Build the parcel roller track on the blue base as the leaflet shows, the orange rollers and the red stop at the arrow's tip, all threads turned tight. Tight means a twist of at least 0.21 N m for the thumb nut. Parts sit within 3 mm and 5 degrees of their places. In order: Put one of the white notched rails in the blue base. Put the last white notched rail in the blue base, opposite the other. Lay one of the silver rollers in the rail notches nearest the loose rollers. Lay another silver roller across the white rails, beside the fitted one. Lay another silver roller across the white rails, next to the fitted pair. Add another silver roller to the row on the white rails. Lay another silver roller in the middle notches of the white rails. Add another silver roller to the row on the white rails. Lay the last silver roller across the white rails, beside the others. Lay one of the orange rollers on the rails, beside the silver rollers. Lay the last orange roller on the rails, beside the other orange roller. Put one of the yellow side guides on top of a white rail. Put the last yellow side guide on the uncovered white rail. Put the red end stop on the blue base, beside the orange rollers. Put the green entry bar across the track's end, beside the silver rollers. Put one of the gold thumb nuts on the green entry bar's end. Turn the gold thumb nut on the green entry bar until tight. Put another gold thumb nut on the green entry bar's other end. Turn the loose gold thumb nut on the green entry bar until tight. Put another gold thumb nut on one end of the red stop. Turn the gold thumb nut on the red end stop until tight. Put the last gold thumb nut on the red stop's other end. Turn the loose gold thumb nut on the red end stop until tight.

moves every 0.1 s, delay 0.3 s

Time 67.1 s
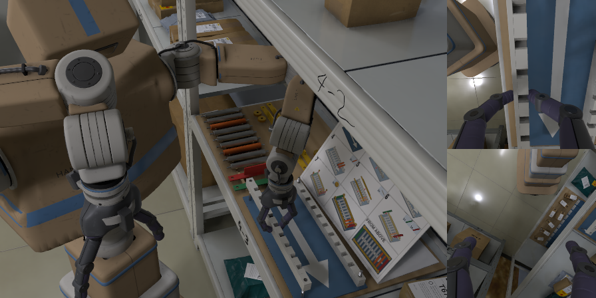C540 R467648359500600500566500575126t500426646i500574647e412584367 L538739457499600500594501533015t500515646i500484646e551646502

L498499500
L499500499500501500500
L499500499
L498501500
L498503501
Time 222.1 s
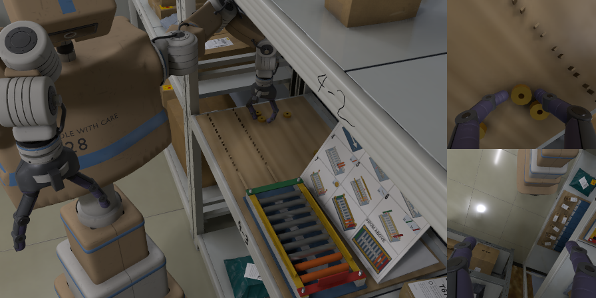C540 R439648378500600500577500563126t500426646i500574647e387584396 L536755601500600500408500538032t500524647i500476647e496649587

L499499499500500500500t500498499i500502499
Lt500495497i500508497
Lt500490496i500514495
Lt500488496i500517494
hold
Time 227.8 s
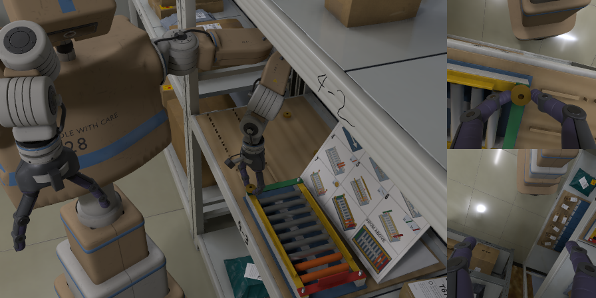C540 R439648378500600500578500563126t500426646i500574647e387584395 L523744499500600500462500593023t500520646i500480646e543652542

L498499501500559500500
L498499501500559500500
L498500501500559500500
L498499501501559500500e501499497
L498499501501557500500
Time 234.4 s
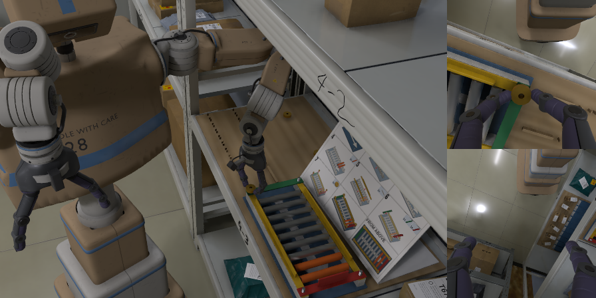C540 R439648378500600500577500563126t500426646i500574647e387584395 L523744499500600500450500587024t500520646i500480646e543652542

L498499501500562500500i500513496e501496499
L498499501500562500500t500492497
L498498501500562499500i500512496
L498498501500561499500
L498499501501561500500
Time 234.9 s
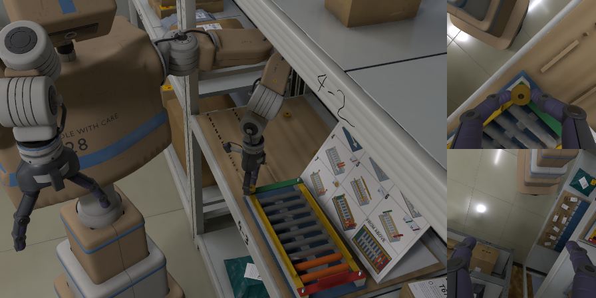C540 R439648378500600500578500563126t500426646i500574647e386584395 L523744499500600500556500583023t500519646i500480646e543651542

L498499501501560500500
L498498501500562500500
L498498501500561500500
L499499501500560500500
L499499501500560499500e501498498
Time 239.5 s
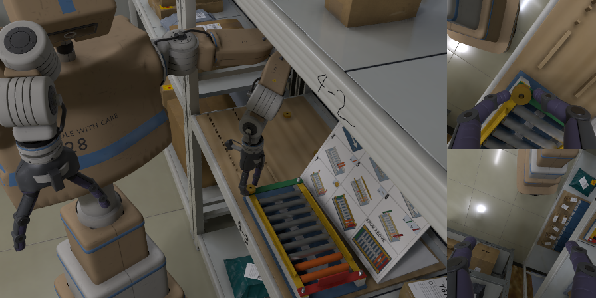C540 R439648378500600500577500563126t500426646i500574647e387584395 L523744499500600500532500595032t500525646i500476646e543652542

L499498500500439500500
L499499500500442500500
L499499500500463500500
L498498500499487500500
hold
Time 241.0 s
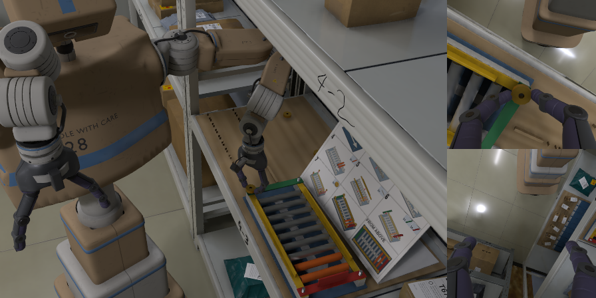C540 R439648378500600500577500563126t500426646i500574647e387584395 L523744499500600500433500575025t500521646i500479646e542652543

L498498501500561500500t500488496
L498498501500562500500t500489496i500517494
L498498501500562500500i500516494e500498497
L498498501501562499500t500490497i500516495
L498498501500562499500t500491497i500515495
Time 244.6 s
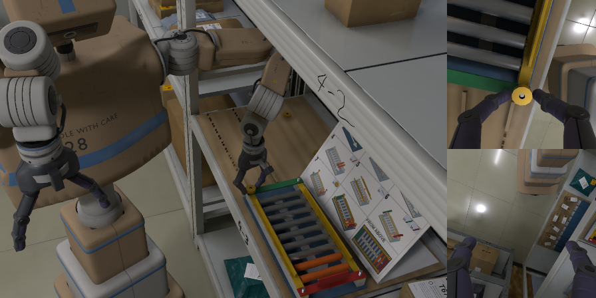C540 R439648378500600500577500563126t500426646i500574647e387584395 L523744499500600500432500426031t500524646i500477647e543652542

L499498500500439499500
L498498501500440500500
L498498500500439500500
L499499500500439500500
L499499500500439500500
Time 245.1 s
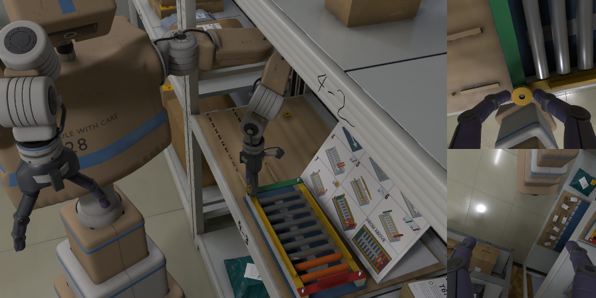C540 R439648378500600500578500563126t500426646i500574647e387584395 L523744499500600500537500407031t500525646i500477647e542652543

L499499500500439500500
L499498500500440500500e501497496
L498499500500440500500
L498498500500439500500
L499499500500439500500
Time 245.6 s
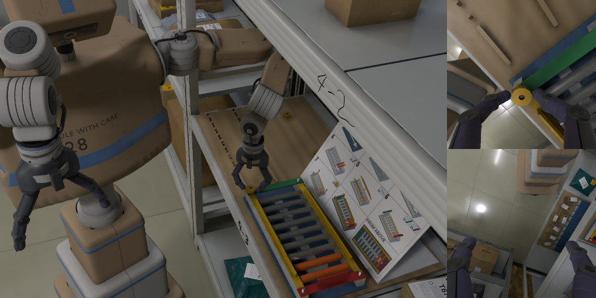C540 R439648378500600500577500563126t500426646i500574647e387584395 L523745499500600500600500492031t500525646i500477647e543652543

L499499500500439500500
L499499500500439500500
L499498500500439500500
L498498500500438500500
L498498500500440500500e501498498
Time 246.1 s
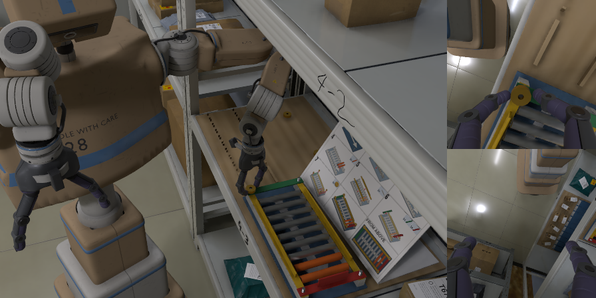C540 R439648378500600500577500563126t500426646i500574647e387584396 L523745499500600500552500585031t500525646i500477647e543652542

L499499500500440500500
L499499500500439500500
L498499501500442500500
L499498501500464500500
L499498500499486500500
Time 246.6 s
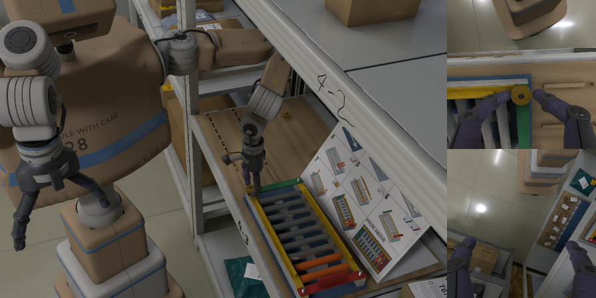C540 R439648378500600500577500563126t500426646i500574647e387584395 L523745499500600501446499584032t500525646i500477647e543652542

hold
L498499500500500499500
hold
hold
L499498501500502500500t500495500i500504500
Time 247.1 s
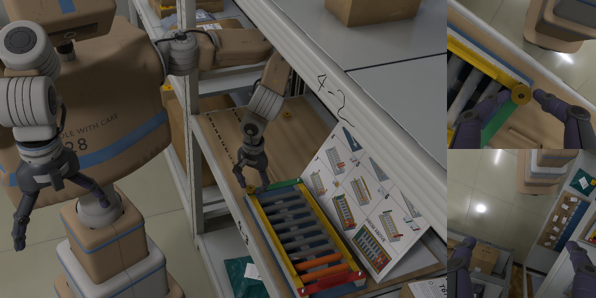C540 R439648378500600500577500563126t500426646i500574647e387584395 L523745499500600500416500554032t500525646i500477647e543652542

L499498501500508500500t500493498i500510497
L499498500500528500500t500496500i500504500
L499498500500548500500t500495498i500510497
L498498500500558500500t500490496i500517494e501498499
L498499500500561500500t500487495i500519492
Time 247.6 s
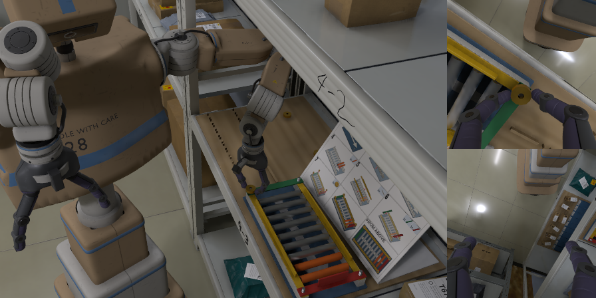C540 R439648378500600500577500563126t500426646i500574647e387584395 L523745499500600500421500561025t500521646i500479646e543653542

L498498500500562500500t500488496i500519493
L498498501500561500500i500517494
L498498501500561500500
L498498501500561499500t500490497e500498496
L498498501500560499500t500491497i500516494
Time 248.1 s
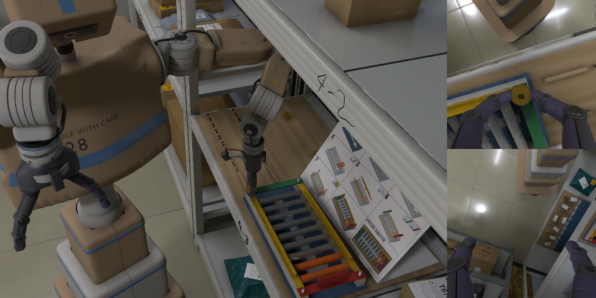C540 R439648378500600500577500563126t500426646i500574647e387584395 L523745499500600500515500599023t500520645i500480646e542652543

L498498501500562500500i500515495
L498498501501561500500t500491497i500514495
L498498501501560499500t500492498i500513496
L499498501500561500500i500512496
L499498501500561500500t500492497
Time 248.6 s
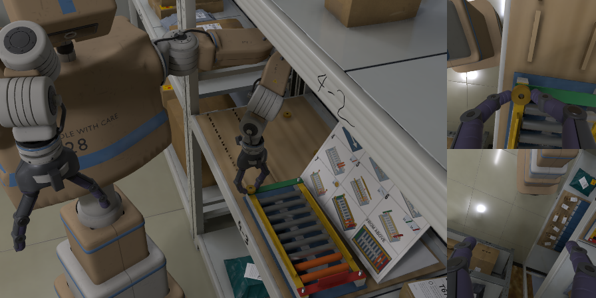C540 R439648378500600500577500563126t500426646i500574647e386584395 L523745499500600499595500531023t500520646i500480646e543652542

L499499501500560500500t500493498i500510497e501498500
L499499501500561499500t500494498i500509497
L499498501500562499500t500495498i500508498
L499498501500561500500i500507498
L499498501500560500500
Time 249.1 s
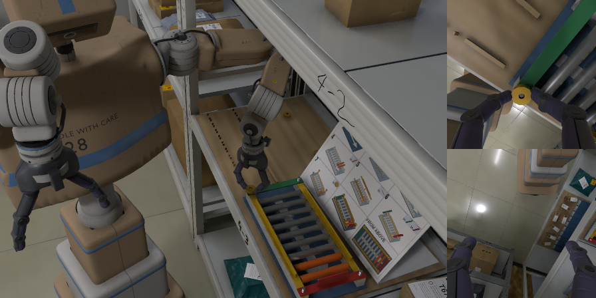C540 R439648378500600500577500563126t500426646i500574647e387584395 L523745499499600500570500429023t500520646i500481646e543652542

L499498501500562500500t500494498e501497498
L499498500500562499500t500493498i500508498
L499498500500561499500i500508497
L499498500500561500500
L499498500500561500500
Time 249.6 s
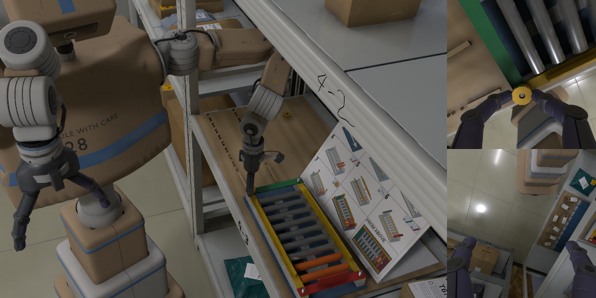C540 R439648378500600500577500563126t500426646i500574647e387584395 L523745499499600500467500406024t500521646i500481646e543652542

L499498500500562500500
L499498500500557500500
L499498500500536500500
hold
hold
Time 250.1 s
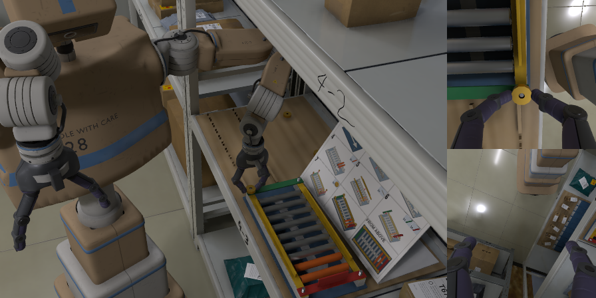C540 R439648378500600500577500563126t500426646i500574647e387584395 L523745499500600500401500487024t500521646i500481646e543652542

L498498500500500500500
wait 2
L499498500500492500500t500497499i500504499
L499498500500481500500t500501500i500501500e501497499
L499498501500463500500t500502500i500498500
L498498500500448499500t500503500i500497500
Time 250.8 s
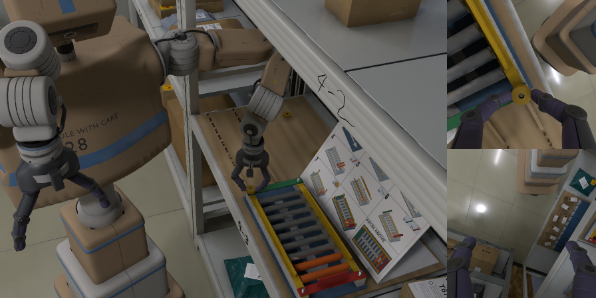C540 R439648378500600500577500563126t500426646i500574647e387584395 L523745499500600500400500508024t500520646i500480647e543652542

L498499501500441500500
L499499500500438500500
L499498500500438500500
L498498500500439500500i500499500e501497498
L499499500500440500500
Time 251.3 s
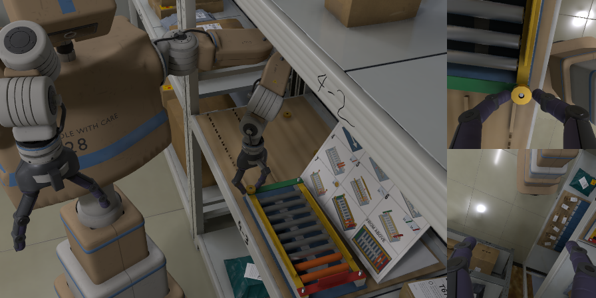C540 R439648378500600500577500563126t500426646i500574647e387584395 L523745499500600500419500442030t500524646i500477647e543652542

L499499500500438499500
L499498501500437500500
L498498500500438500500
L498499500500439500500
L499499500500439500500
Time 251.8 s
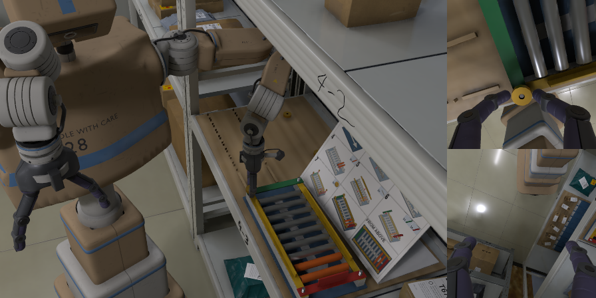C540 R439648378500600500577500563126t500426646i500574647e387584396 L523745499500600500528500404031t500524646i500476647e542652543

L499498500500437500500
L499498500500438500500e501498497
L498499500500438500500
L499499500500437500500
L499498500500438500500
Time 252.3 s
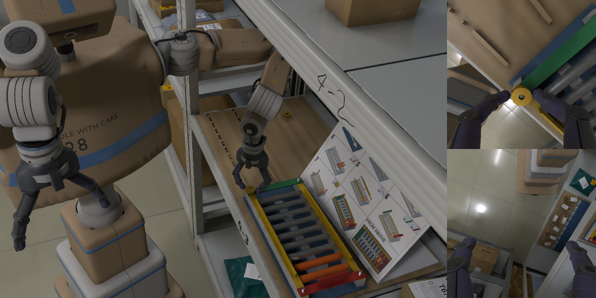C540 R439648378500600500577500563126t500426646i500574647e387584396 L523745499500600499599500483031t500524646i500476647e543652543

L499498500500439500500
L498499501500440500500
L499499500500439500500e501499498
L499498500500438500500
L499498500500439500500
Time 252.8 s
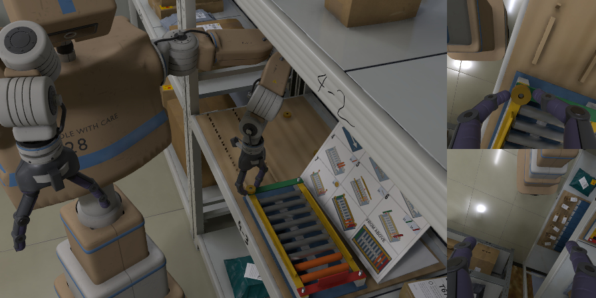C540 R439648378500600500577500563126t500426646i500574647e387584395 L523745499500600500558500582031t500524646i500476647e543653542

L498498501500439500500
L498498501500443500500
L498498500499464500500
L499499500499485500500
L499499500
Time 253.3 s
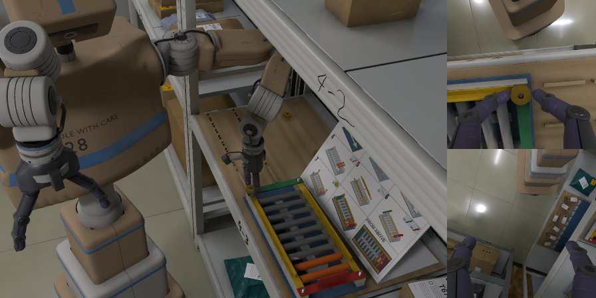C540 R439648378500600500577500563126t500426646i500574647e387584396 L523745499500600501452499588032t500524646i500476647e543653542

hold
L498498500500501500500t500495500i500505500
L498498500500503500500e501497497
L499498500500507500500t500495500i500505500
L499499500500522499500t500499500i500503499
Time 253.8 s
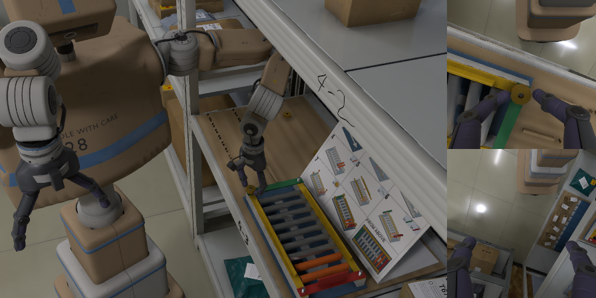C540 R439648378500600500577500563126t500426646i500574647e387584396 L523745499500600500433500574031t500524646i500476647e542653543

L499499500500539499500t500490496i500517494
L499499500500547500500t500480491i500530486
L499499500500549500500t500473487i500538479
L498498500500549500500t500474487
L498498500500550500500
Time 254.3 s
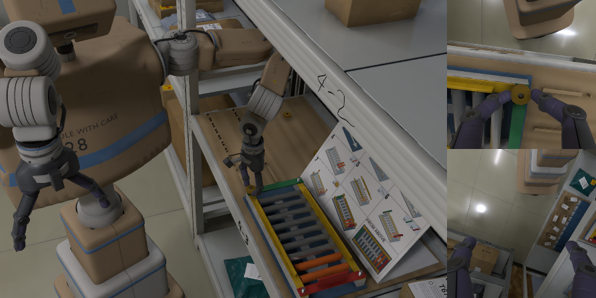C540 R439648378500600500577500563126t500426646i500574647e387584396 L523745499500600500468500595023t500520646i500480647e543652542

L498498500500549500500e501497498
L498498500500548499500
L498498500500540499500
L498498501501533500500
L498498501501529500500
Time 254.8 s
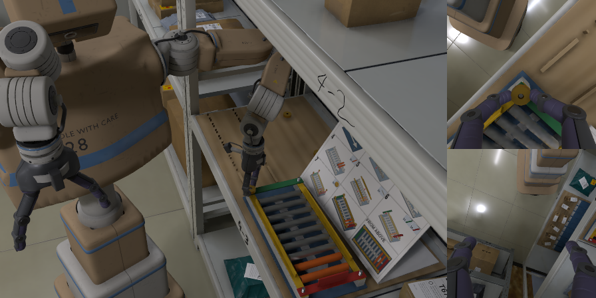C540 R439648378500600500578500563126t500426646i500574647e387584395 L523745499500600500546500589021t500518645i500481646e543652542

L498498501500528500500
L498498501500527500500
L498498501500528500500
L498498501500528500500
L498498501500528500500
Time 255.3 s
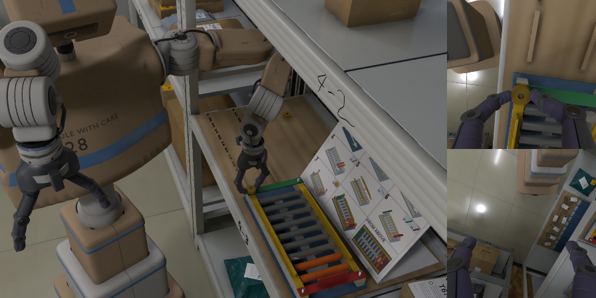C540 R439648378500600500578500563126t500426646i500574647e386584395 L523745499500600500591500541021t500518645i500481646e543652542

L498498501500527499500
L498498501500527499500
L498498501500528500500
L498498501500528500500
L498498501500528500500e501497499
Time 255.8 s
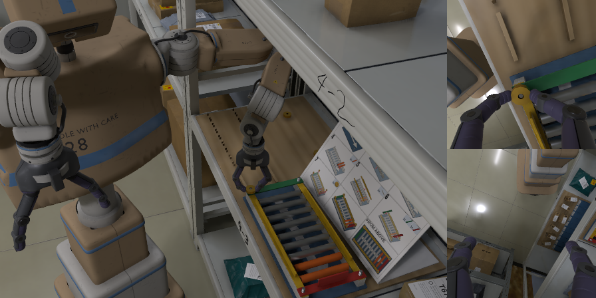C540 R439648378500600500577500563126t500426646i500574647e386584395 L523745499500600500600500497021t500518645i500481646e542652542

L498498502500528500500
L498498502501528499500
L498498502501528499500
L498498501500528500500
L499498502500527500500
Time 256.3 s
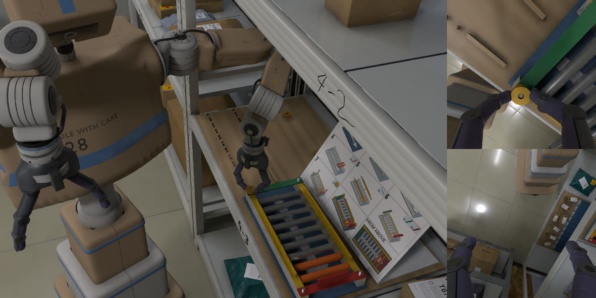C540 R439648378500600500577500563126t500426646i500574647e387584395 L523745499500600499583500445021t500519645i500481646e543652542

L499498502500527500500
L499498502500528500500
L499498502500528500500
L499498502500528499500
L499497502500528499500
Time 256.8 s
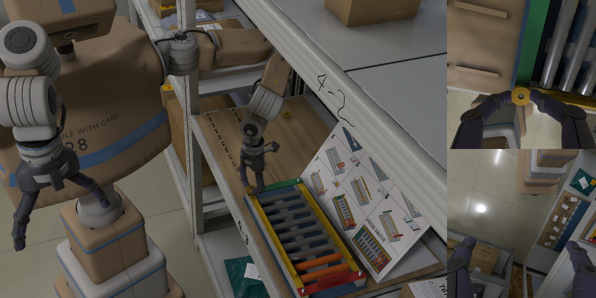C540 R439648378500600500577500563126t500426646i500574647e387584395 L523745499500600500546500411021t500519645i500481646e542652543

L499497501500528500500
L499498501501527500500
L499498501500527499500e501497496
L499497501500528499500
L499497502500528500500
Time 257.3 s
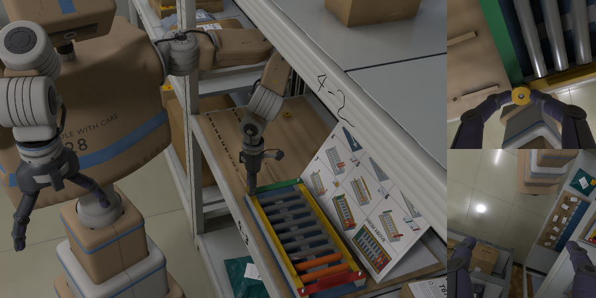C540 R439648378500600500577500563126t500426646i500574647e387584395 L523745499499600500497500400021t500519645i500481646e543653542

L499498501500528500500
L499498501500528500500
L499497501500528500500
L499497501500527500500
L499498501500521499500
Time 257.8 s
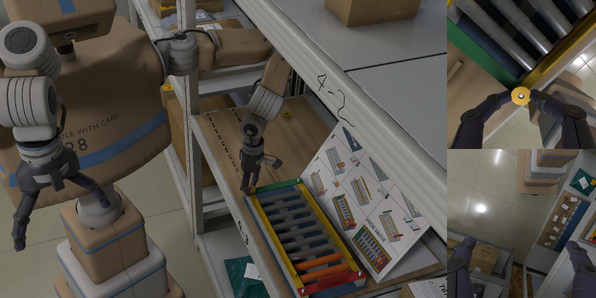C540 R439648378500600500577500563126t500426646i500574647e387584396 L523745499500600500449500414022t500519645i500481646e543652542

L499498501500514499500
L499498500500499500500
hold
hold
hold
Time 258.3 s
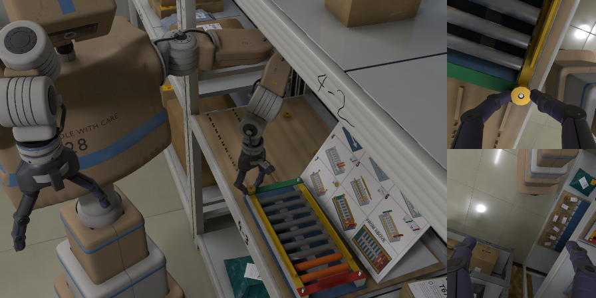C540 R439648378500600500577500563126t500426646i500574647e387584395 L523745499500600500423500437022t500519645i500481646e543652542

hold
Lt500476489i500534483
Lt500489496i500517494
Lt500501500i500500501
Lt500503500i500498500
Lt500504500i500496500
L498499500t500506500i500493499
Lt500506500
Lt500504500i500496500
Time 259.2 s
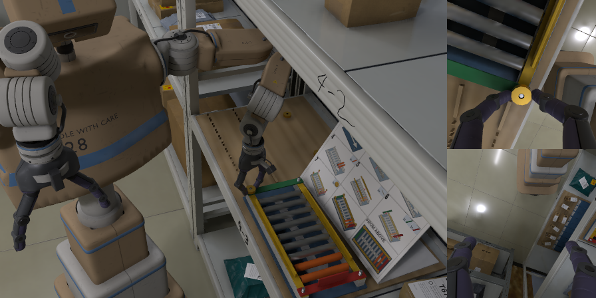C540 R439648378500600500577500563126t500426646i500574647e387584395 L523745499500600500426500433028t500523646i500478647e543652542

Lt500501500
L499492501
L500484502
L503479510500496500500
L507478521500489500500
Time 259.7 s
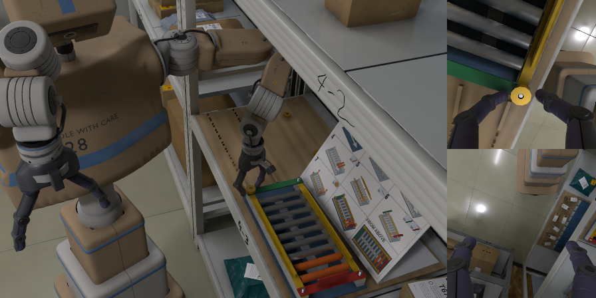C540 R439648378500600500577500563126t500426646i500574647e387584395 L523744499499600500426500433039t500528646i500472646e543652542

L510483537500481500500
L511492551501476500500
L509498558501473500500
L505501561500472500500e449485552
L503501560500473499500e450481541
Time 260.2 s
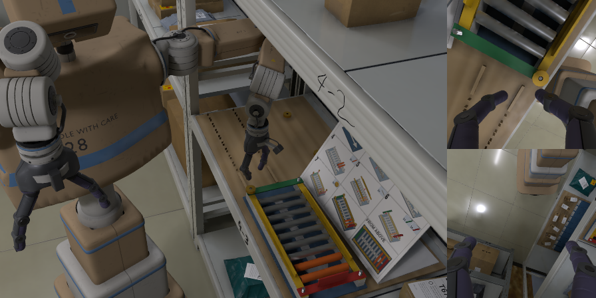C540 R439648378500600500577500563126t500426646i500574647e387584395 L527736510499600499440499420039t500528646i500472646e537648556

L504501561501473499500
L503503560501471499500
L503505560500469500500
L503505561500469500500e462497515
L503505561501470499500
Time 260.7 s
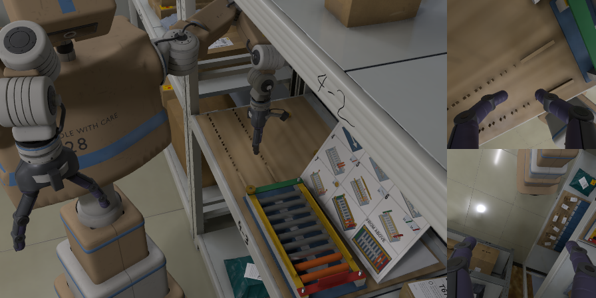C540 R439648378500600500578500563126t500426646i500574647e387584395 L530737545500600500492500400039t500528646i500472646e506639583

L502506561501471499500
L502506561501471500500
L502505559501472500500e488506504
L502505556501473499500
L502505552501475499500
